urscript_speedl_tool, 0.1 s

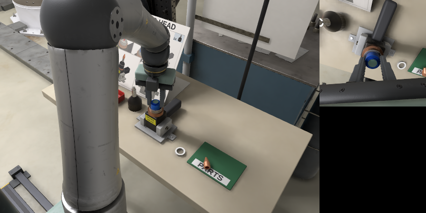R -11 552 619, 0 100 0, 97 0 -24, 30. Camera 674, 0 68 73, 100 0 0

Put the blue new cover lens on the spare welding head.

speedl(in_tool([0.005, -0.001, 0.013, 0.00, 0.00, 0.00]), a=5)
rq_move(254)
